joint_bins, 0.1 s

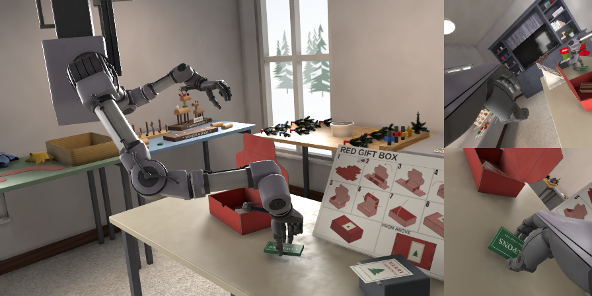R joints 18 29 72 61 -76 -67, 509 -410 796, 0 0 -100, 58 81 0, 51, tips 14 12 124, 23 77 125, 5 77 126, -12 41 58, -27 38 53. L joints 15 58 110 110 -55 -43, 526 315 1127, 33 -49 -81, -45 67 -59, 45, tips 15 -17 124, 23 -77 125, 5 -77 125, -11 -40 66, -27 -37 59. Torso joints 493. Base. Camera 132 -1487 1366, 20 95 -23, 97 -22 -9

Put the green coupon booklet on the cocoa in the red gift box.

127 133 140 131 123 138 96 128 128 128 128 128 128 128 128 128 128 128 128 128 128 128 128 128 128 128 128 128 120 128 128 128 128 128 128 128 128 128 128 128 128 128 128 128 128 128 128 128
